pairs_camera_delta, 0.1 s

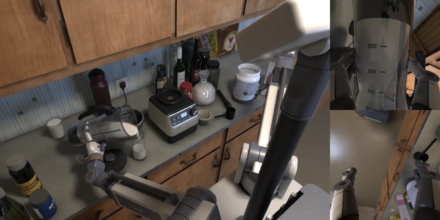R 521 -48 1182, 2 78 62, -80 -36 48, 126, tips 0 -75 146, 12 74 147, -12 74 147. L -327 94 1115, -23 -71 66, -39 -55 -73, 101, tips 0 54 147, 12 -64 146, -12 -64 146. Camera 944, -2 -78 -62

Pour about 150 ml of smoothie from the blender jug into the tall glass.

R: position x=+1 y=+0 z=+0 rotation rx=+0.0 ry=-0.1 rz=+0.1 | L: position x=+0 y=-2 z=-2 rotation rx=+0.1 ry=+0.1 rz=-0.1 grip=-15 thumb thumb_x=+0 thumb_y=-22 thumb_z=-1 index index_x=+0 index_y=+27 index_z=+2 middle middle_x=+0 middle_y=+29 middle_z=+2
